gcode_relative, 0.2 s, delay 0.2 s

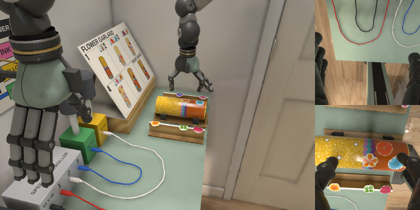R 404 -420 140, 0 -12 -99, -98 -17 3, 93, tips 0 -56 145, 23 100 132, 0 54 147, -23 99 132. L 537 159 308, 0 0 -100, 0 -100 0, 126, tips 0 76 145, 23 -74 147, 0 -74 147, -23 -74 147. Base. Camera 310 404 556, 21 -83 -52, -97 -25 0

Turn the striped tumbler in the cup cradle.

T1 G91 G1 X2.9 Y6.5 Z-0.9 A1.7 B-1.3 C-20.4 S93.4
